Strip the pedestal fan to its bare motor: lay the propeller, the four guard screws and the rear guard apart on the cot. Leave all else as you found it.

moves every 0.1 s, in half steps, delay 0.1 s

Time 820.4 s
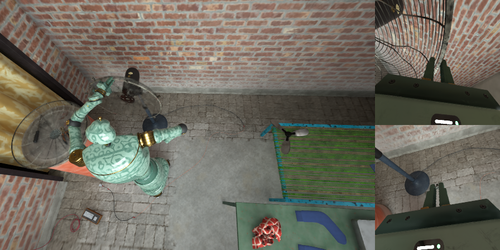C566 R439916417505569572600500494009e477818377 L344751457537506593497400507015e269784376

L524494470500502500500
L527494473500500500500
L528492478500500500500
L529494481
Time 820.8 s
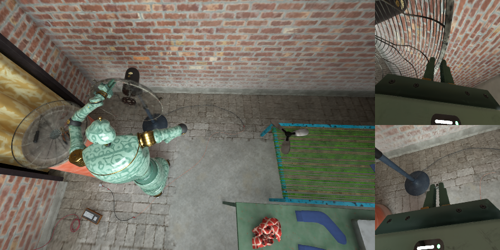C566 R439916417505569572600500494009e477818377 L349751452538509592497401511015e271783378

L522494486
L514494491506500499500
L507494493
hold
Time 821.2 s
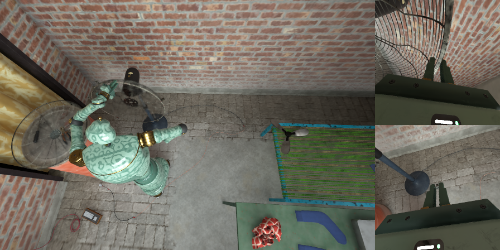C566 R439916417505569572600500494009e477818377 L353752450538509592497401511015e274783379

hold
L500492497506500499500
hold
hold
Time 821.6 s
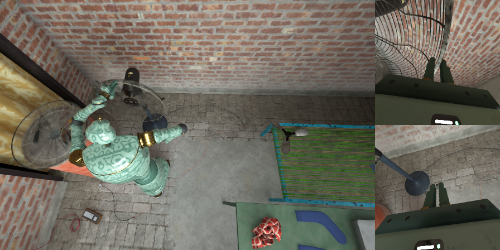C566 R439916417505569572600500494009e477818377 L353751450538508592497401510015e274784379

hold
L500494497
hold
L499492494
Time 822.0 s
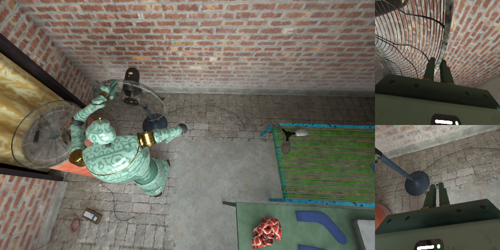C566 R439916417505569572600500494009e477818377 L353752450538508592497401510015e274784379

hold
hold
hold
hold
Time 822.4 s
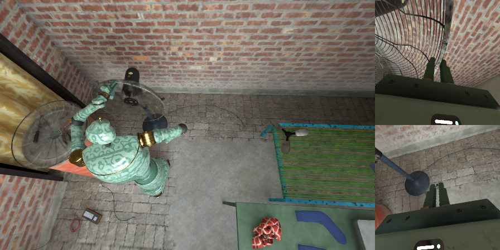C566 R439916417505569572600500494009e477818377 L353751450538508592497401510015e274783379

B494498500
B484495501
R501498496500500500500 B473491502
B464487502
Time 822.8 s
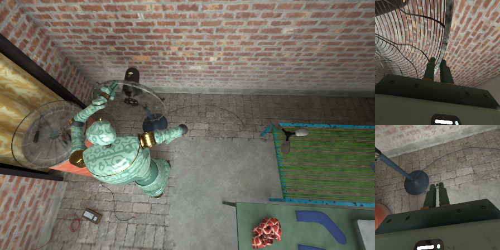C566 R442916412505570572600500494009e481818372 L356752445538508592497401510014e277783373

R504498495 B457484502
B453483503
B450483503
L499492494 B450483503
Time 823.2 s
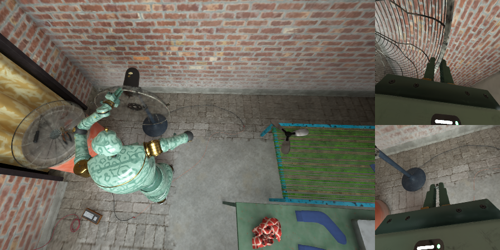C566 R454917395504570572600500495009e493818355 L368751427537508593497401510014e289784355

B453484503
B460486502
R499500502 B468488502
L495496504504500501500 B477492501
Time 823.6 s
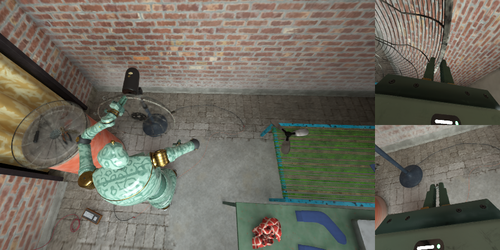C566 R465916380503570572600500495009e504818341 L379751411536508593496401510015e300784339

B488496501
B497497497
B501491488
B501483475
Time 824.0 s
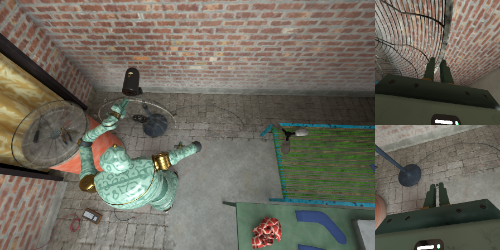C566 R468916377504570572600500495009e506818338 L381751409537508593497401510014e302783337

B500475462
B500468451
B499461442
B499456435
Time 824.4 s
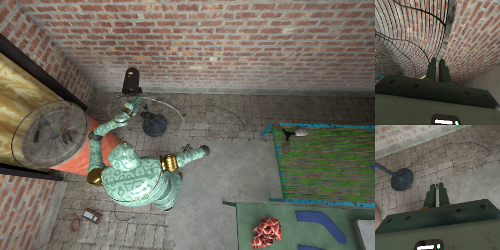C566 R496916370515570570598499480009e529818325 L415751414550507586499400509009e327783354

B499452430
L504494495 B499450426
B498450425
B498450425
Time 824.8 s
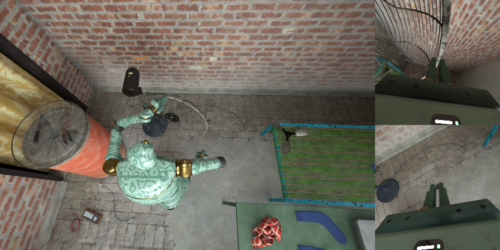C566 R531917354527570566592500462009e551818307 L461751413566507575499400510009e357784369

B499452429
B499455434
B499461442
L492492497503500500500 B500467451
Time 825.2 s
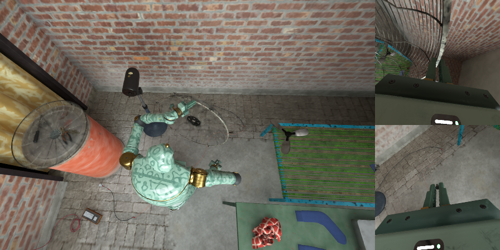C566 R568917326542570558581500442009e579818271 L513751399581507558502400510009e407784381

B500474461
B500482473
B500491486
hold
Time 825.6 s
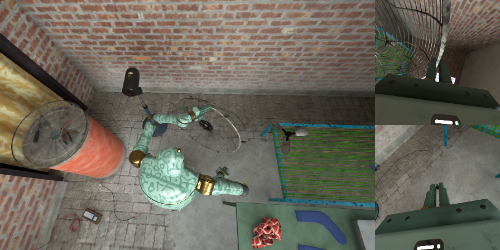C566 R580917313547570555576500435009e587818258 L532751391586507551503400509009e425784382

B501500499
B502500499
B503500498
L502494497501500498500 B505499496
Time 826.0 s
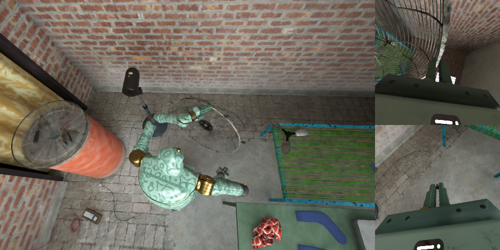C566 R580916313547570554576500435009e587818258 L532751391586508551504400509009e425783383

L498494496 B506499495
B506499495
B507500494
B509499493
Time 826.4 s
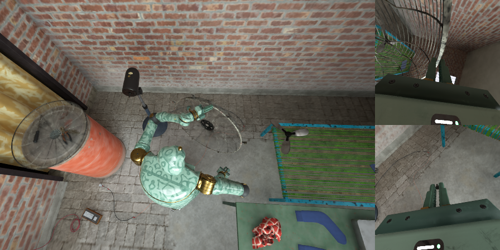C566 R582916313548570553575500433009e588818258 L535751392587508549503400509009e429784386

B510499492
B511499491
B512499490
B513498489
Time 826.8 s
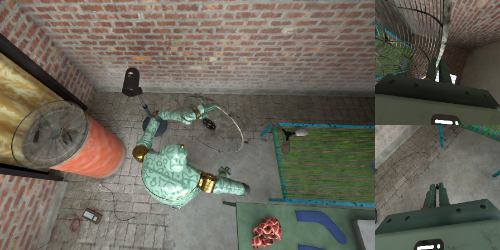C566 R585916314549570552573500431009e589818259 L540751395588508547504400509009e434784391

B513498488
B514499488
B516499487
B517498486
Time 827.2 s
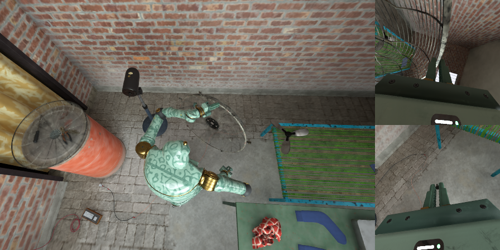C566 R590916315551570550570500429009e592818260 L548751397590508543504400509009e441784397

B518498485
B519498484
B520497484
B520497483
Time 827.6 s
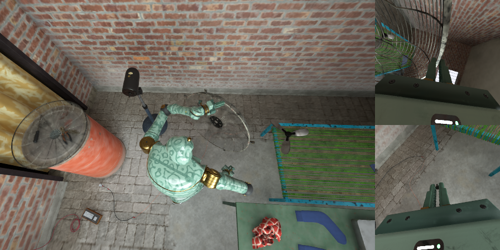C566 R595916316554570548567500426009e595818261 L557751400592508539504400509009e451784405

B521498482
B522498481
B523497481
B524497481
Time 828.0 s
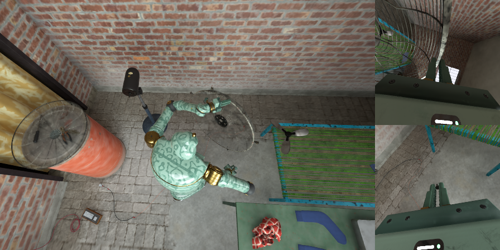C566 R602916317556570545562500422009e598818262 L569751403594508534505400509009e463783414

B524497480
B525497479
B526497478
B527497478
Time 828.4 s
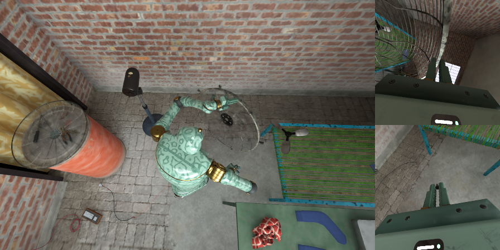C566 R610916318559570541557500418009e603818263 L582751405596508528506401508009e477783423

B527497477
B528496477
B528496476
B529496476
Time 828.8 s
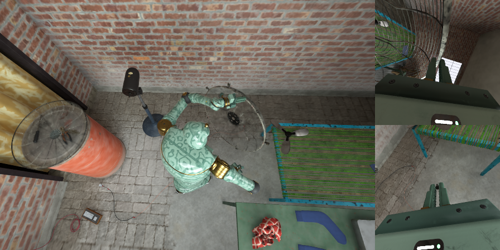C566 R618916318562570537551500414009e607818263 L597751407597508521506401508009e493783432

L498494499 B530497475
B530497475
B530496474
B531496474
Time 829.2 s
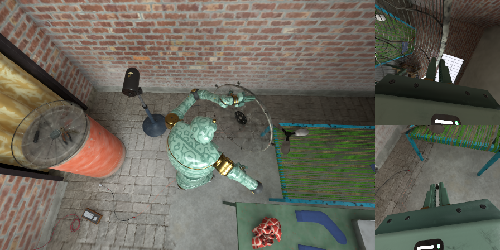C566 R626916317564570533546500411009e611818264 L611751408599508515507400508009e507784439

B532496474
B532496474
B532496473
B532496473
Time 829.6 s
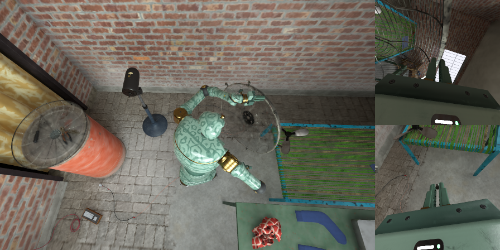C566 R637916316567570527537500407009e618818264 L630751408600508506507400507009e531784448

B532496473
B533496473
B533496472
B533496472
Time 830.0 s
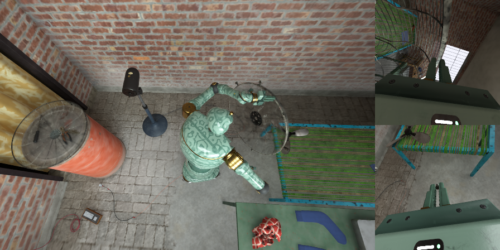C566 R647916313569570521530500404009e623818263 L648751405600508497508401506009e553783454

B533496472
B533495472
B533495472
B534496472
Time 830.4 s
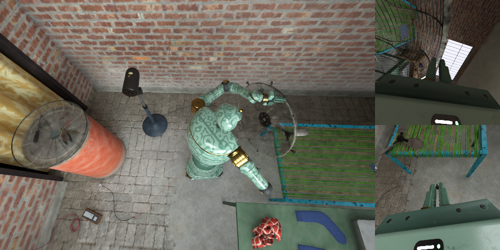C566 R657916310570570515521500402009e629818262 L665751402599508489509401505009e575783458

B534496472
B533496472
B533496472
B533496473
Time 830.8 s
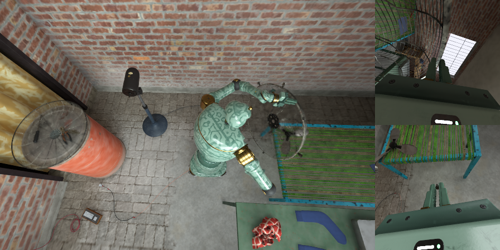C566 R665916306571570510514500401009e633818261 L680751397598508481509401505009e591784460

B533496473
B533496473
B533496473
B532496473
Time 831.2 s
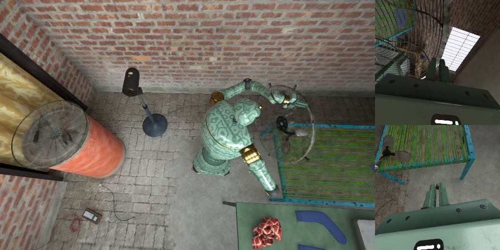C566 R674916302572570504506500400009e639818259 L697751391596508473509400504009e614784461

B532496473
B532496473
B531496474
B530496474
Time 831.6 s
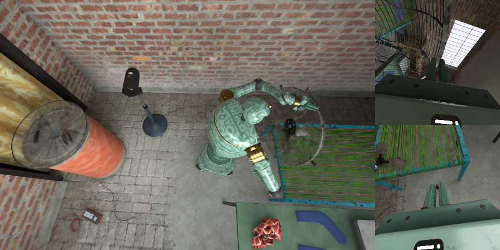C566 R683916297572570498498500400009e644818257 L712751384594508466509400503009e635784461

B530496475
B530496475
B529496475
B529496476
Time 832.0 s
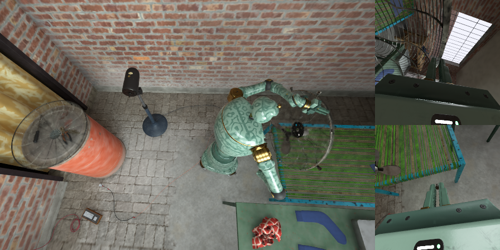C566 R691916290571570492489500401009e649818254 L728751375590508458510401503009e660783457

B528497477
B527497477
B527497477
B527497478
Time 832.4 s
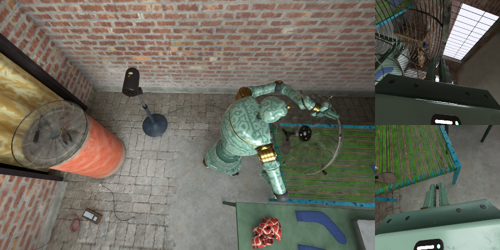C566 R697916285571570487482500402009e653818251 L740751366587508452510401502009e679783453

B526497479
B525496479
B524497480
B523497481
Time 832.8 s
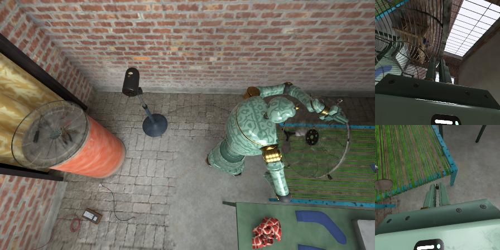C566 R703916279570570483476500403009e657818248 L751751358584508446510401501009e695783449

B522497481
B522498482
B521498483
B520498483
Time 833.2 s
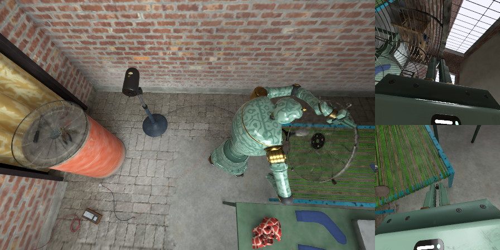C566 R707916274568570479471500404009e659818246 L760751350581508442510401501009e709784444

B519498484
B518498485
B517498486
B516498486
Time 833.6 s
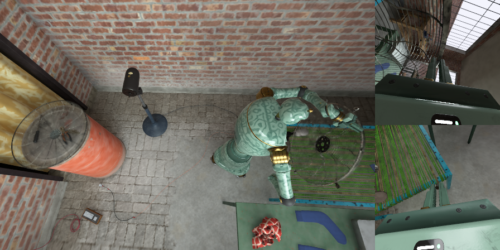C566 R710916270568570476467500406009e661818244 L766751344578508438510400500009e718784440

B515498487
B514498488
B513499489
B513499490
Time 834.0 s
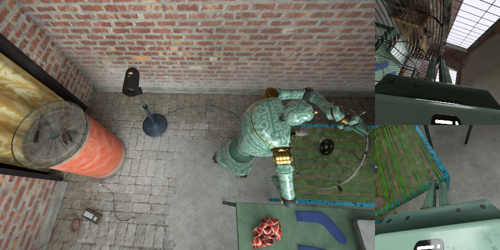C566 R713916266566570473463500407009e663818242 L772751337576508435510400500009e729784435

B512499491
B510499491
B509499492
B508499493
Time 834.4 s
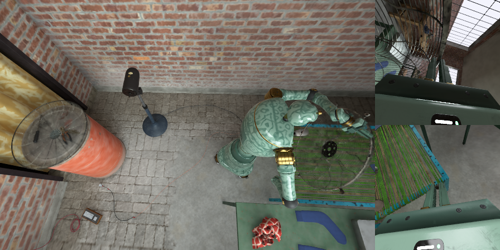C566 R715916263566570471460500408009e665818241 L776751333574508433510400500009e735784432

B507499494
B506499495
B505499496
B504500497
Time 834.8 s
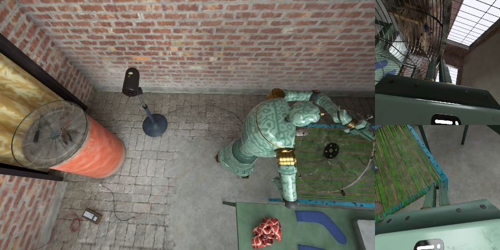C566 R716916262565570470459500409009e665818240 L778751330573508432510401499009e738783430

hold
B501500499
hold
hold
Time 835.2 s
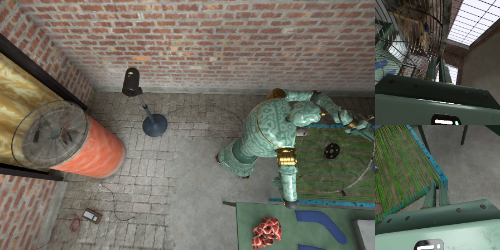C566 R717916261565570470458500409009e665818240 L778751330572508432510401499009e740783429

hold
hold
hold
hold
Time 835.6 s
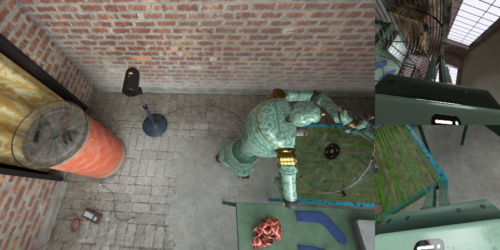C566 R717916261565570470458500409009e665818240 L778751330572508432510401499009e740783429

hold
L497496500
hold
hold
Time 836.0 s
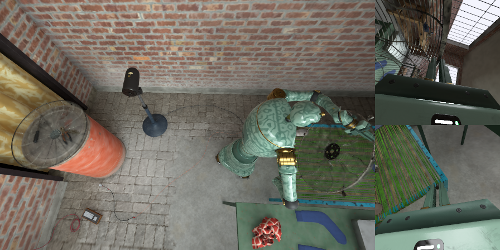C566 R717916261565570470458500409009e665818240 L778751330573507432510400500009e740784429

hold
hold
hold
L499496502
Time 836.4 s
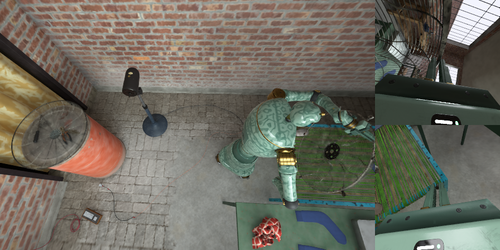C566 R716916261565570470458500409009e665818240 L778751330573507432510400500009e740784429

L500500503
L505502504
L508504503500498497500
L510510503
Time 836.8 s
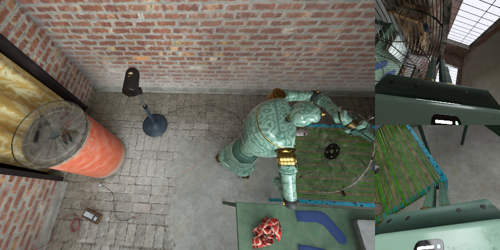C566 R716916261565570470458500409009e665818240 L779752330573507432510400500009e740784430

L512514504501498498500
L516516505500496497500
L521520505
L525526503498496499500
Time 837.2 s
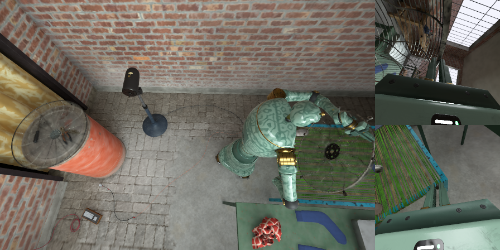C566 R716916261565570470458500409009e665818240 L784758331574507433509400500009e739788430

L528530506500496500500
L530534507501496498500
L534536508500494497500
L537540507500494497500
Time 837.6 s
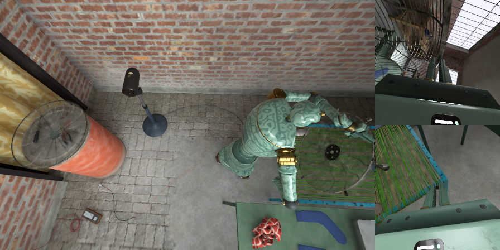C566 R716916261565570470458500409009e665818240 L790765331576508435510401500009e739791431

L540542507501494498500
L541544508501494498500
L541544508500494497500
L543548509500494497500
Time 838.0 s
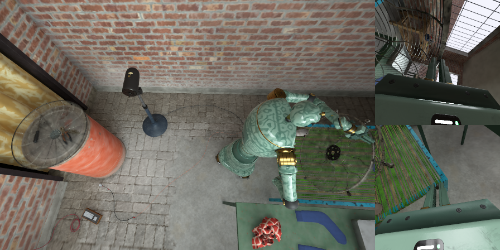C566 R717916261565570470458500409009e665818240 L801777333579507439510400500009e737798430

L543548509500492500500
L543546509500492500500
L541544508501494498500
L541544508501494498500
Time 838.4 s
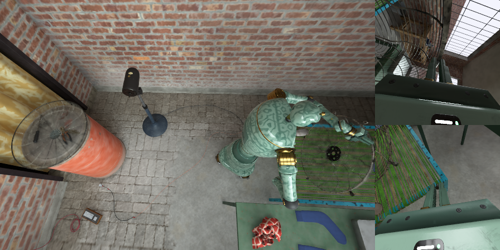C566 R717916261565570470458500409009e665818240 L811787334582508443510401501009e736802429

L540542507500494497500
L537540507500494497500
L534538508501494498500
L532532506501494498500
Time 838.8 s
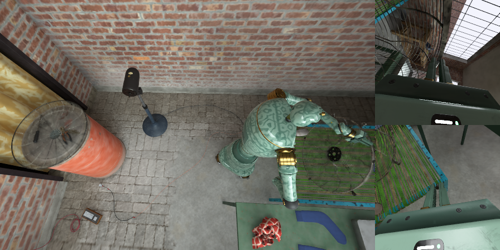C566 R717916261565570470458500409009e665818240 L821799336584507446510400501009e734806424

L528530506
L524524505498496499500
L521520505498496499500
L518514503501496498500
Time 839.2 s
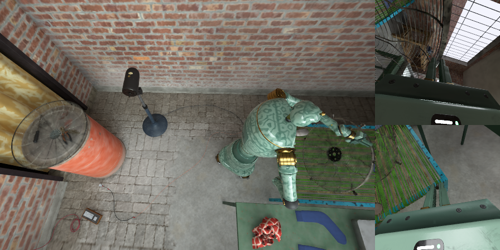C566 R717916261565570470458500409009e665818240 L827806337586507449510401502009e733808420

L515512503501496498500
L510508503
L506506502
L503502502
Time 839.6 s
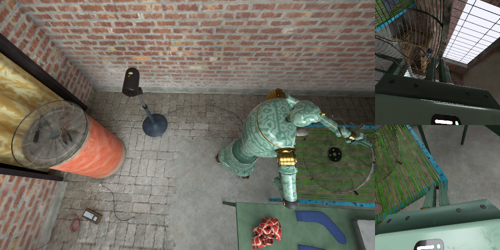C566 R717916261565570470458500409009e665818240 L830809337586508450510401502009e733808417

L502498501500498497500
L499496502
hold
hold
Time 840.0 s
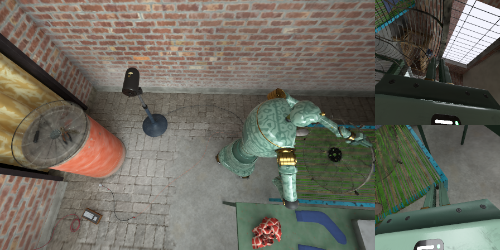C566 R717916261565570470458500409009e665818240 L831810337587508451510401502009e733809416

hold
hold
L497494500
hold
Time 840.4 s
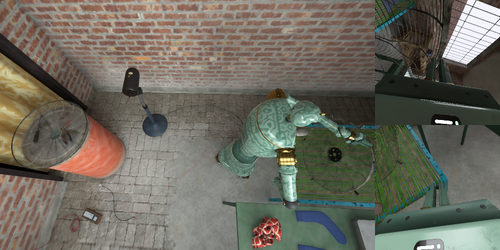C566 R717916261565570470458500409009e665818240 L831810337587508451510401502009e733809416

hold
hold
hold
L497492500
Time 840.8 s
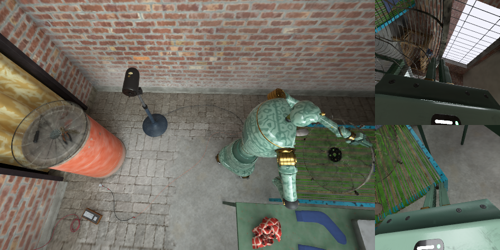C566 R717916261565570470458500409009e665818240 L831810337587508451510400502009e733809416

hold
hold
hold
hold
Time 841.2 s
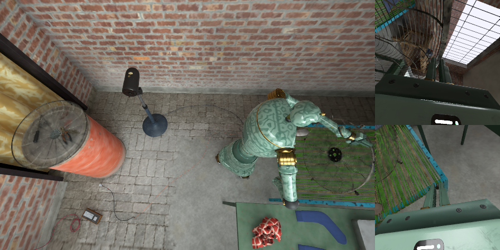C566 R717916261565570470458500409009e665818240 L831810337587508451510400502009e733809416

hold
R525480523500504500500
R551460545500508500500
R563454553498508499500
